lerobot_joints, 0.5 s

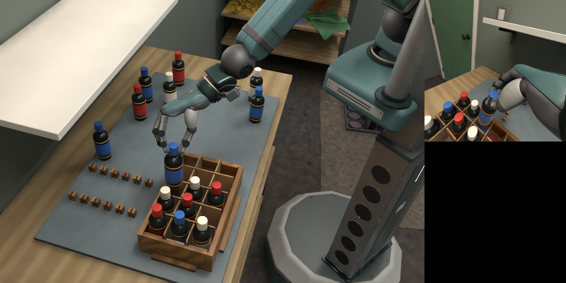R joints -80 39 96 -7 39, 152 690 1037, -31 40 -86, 65 75 12, 16, tips 15 31 124, 21 61 126, 4 63 125. Torso joints 698. Base. Camera -409 1058 1690, 55 -47 -69, -62 -78 4
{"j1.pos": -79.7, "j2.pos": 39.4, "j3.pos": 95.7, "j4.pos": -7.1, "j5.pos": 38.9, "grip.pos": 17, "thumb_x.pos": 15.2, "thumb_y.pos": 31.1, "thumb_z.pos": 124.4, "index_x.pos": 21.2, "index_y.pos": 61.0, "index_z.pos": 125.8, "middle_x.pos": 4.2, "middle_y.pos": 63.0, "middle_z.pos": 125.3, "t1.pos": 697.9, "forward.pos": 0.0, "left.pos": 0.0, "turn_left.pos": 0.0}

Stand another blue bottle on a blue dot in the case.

{"j1.pos": -80.0, "j2.pos": 44.2, "j3.pos": 93.7, "j4.pos": -8.3, "j5.pos": 35.7, "grip.pos": 1, "thumb_x.pos": 15.9, "thumb_y.pos": 40.7, "thumb_z.pos": 122.3, "index_x.pos": 20.6, "index_y.pos": 54.1, "index_z.pos": 123.8, "middle_x.pos": 4.5, "middle_y.pos": 60.6, "middle_z.pos": 124.7, "t1.pos": 697.9, "forward.pos": 0.0, "left.pos": 0.0, "turn_left.pos": 0.0}
